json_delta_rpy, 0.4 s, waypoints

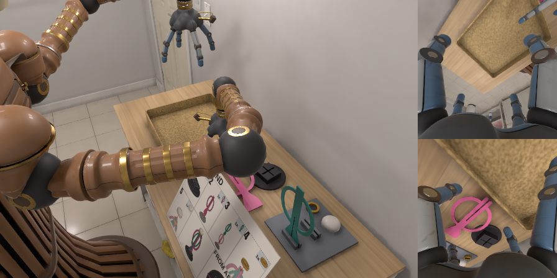R 666 -48 875, 0 -1 -100, 100 -4 0, 142, tips 0 -85 179, 144 0 159, 0 77 179, -145 0 158. L 691 298 1151, 0 0 -100, 0 -100 0, 195, tips 0 110 179, 110 0 179, 0 -110 179, -110 0 179. Base. Camera 234 -823 1672, 33 70 -63, 89 -46 -4

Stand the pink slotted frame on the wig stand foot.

{"right": {"position": {"x": -0.4, "y": 0.0, "z": -20.3}, "rotation": {"roll": 0.2, "pitch": 0.3, "yaw": 0.8}, "grip": 0.58, "thumb": {"thumb_x": 0.0, "thumb_y": 13.1, "thumb_z": 0.0}, "index": {"index_x": 1.1, "index_y": 0.0, "index_z": -0.6}, "middle": {"middle_x": 0.0, "middle_y": -19.1, "middle_z": 0.0}, "ring": {"ring_x": -0.3, "ring_y": 0.0, "ring_z": -0.3}}, "left": {"position": {"x": 0.1, "y": -0.8, "z": 0.1}, "rotation": {"roll": 0.1, "pitch": 0.0, "yaw": 0.0}}, "base": {"forward": -0.1, "left": 0.1, "turn_left": 0.0}}
